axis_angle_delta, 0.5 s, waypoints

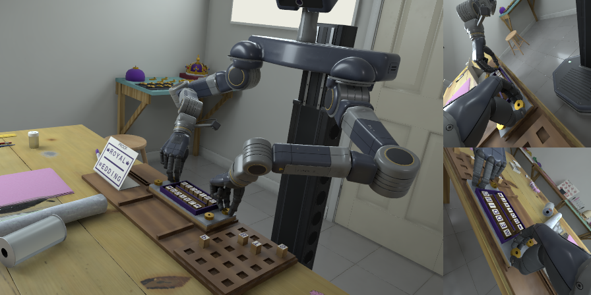R 400 -140 51, 5 4 -100, 84 54 6, 16, tips 14 32 123, 24 61 124, 7 66 125, -10 42 56, -22 42 51. L 404 105 51, -1 -6 -100, 26 96 -6, 16, tips 18 -32 124, 23 -63 125, 5 -63 126, -10 -41 57, -21 -40 52. Base. Camera 1062 742 530, -66 -69 -32, -74 66 10

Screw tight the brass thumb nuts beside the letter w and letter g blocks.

right position: 0.1 -0.1 0.1; rotation: -0.01 -0.01 -1.00 13.3; gripper: 0.1; thumb: 0.3 2.3 -0.8; index: -0.2 -0.7 -0.3; middle: -0.1 -1.6 -0.7; ring: 0.0 0.1 0.0; little: 0.0 0.0 0.0
left position: -0.1 0.0 -0.1; rotation: -0.01 0.03 -1.00 13.3; gripper: 0.1; thumb: -0.4 -2.3 -0.9; index: -0.2 1.2 -0.4; middle: 0.0 1.5 -0.6; ring: 0.0 -0.1 -0.1; little: 0.0 0.0 0.0
base: 0.0 0.0 0.0
